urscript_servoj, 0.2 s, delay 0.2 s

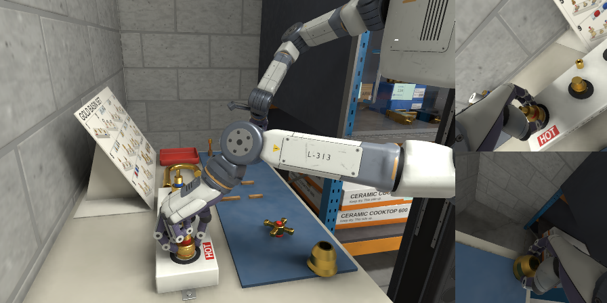R joints 49 71 -95 105 43 -86 156, 343 -484 37, 0 0 -100, -26 -97 0, 40, tips 15 18 124, 24 73 125, 7 73 125, -10 43 56, -22 42 51. L joints 38 19 -47 74 18 -60 36, 658 132 68, 0 1 -100, -100 7 0, 27, tips 19 -24 124, 24 -67 126, 6 -66 125, -10 -43 56, -22 -42 50. Torso joints 899. Base. Camera 680 586 416, -20 -92 -35, -98 21 2
servoj([0.8587, 1.2438, -1.6634, 1.8344, 0.7590, -1.4953, 2.7230]) # right
rq_move(148) # right
set_thumb([0.015, 0.018, 0.124]) # right
set_index([0.024, 0.073, 0.125]) # right
set_middle([0.007, 0.073, 0.125]) # right
set_ring([-0.010, 0.043, 0.056]) # right
set_little([-0.022, 0.042, 0.051]) # right
servoj([0.6679, 0.3346, -0.8142, 1.2843, 0.3070, -1.0453, 0.6321]) # left
rq_move(184) # left
set_thumb([0.019, -0.024, 0.124]) # left
set_index([0.024, -0.067, 0.126]) # left
set_middle([0.006, -0.066, 0.125]) # left
set_ring([-0.010, -0.043, 0.056]) # left
set_little([-0.022, -0.042, 0.050]) # left
set_torso([0.899])
set_base([0.000, 0.000, 0.0000])

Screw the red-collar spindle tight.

servoj([0.8585, 1.2437, -1.6631, 1.8352, 0.7589, -1.4959, 2.7235]) # right
rq_move(188) # right
set_thumb([0.017, 0.040, 0.119]) # right
set_index([0.023, 0.062, 0.123]) # right
set_middle([0.006, 0.062, 0.122]) # right
set_little([-0.021, 0.041, 0.051]) # right
servoj([0.6689, 0.3365, -0.8150, 1.2837, 0.3146, -1.0421, 0.6222]) # left
rq_move(173) # left
set_thumb([0.019, -0.021, 0.124]) # left
set_index([0.024, -0.070, 0.126]) # left
set_middle([0.006, -0.069, 0.125]) # left
set_ring([-0.010, -0.042, 0.056]) # left
set_little([-0.022, -0.042, 0.051]) # left
set_base([0.000, 0.000, 0.0003])
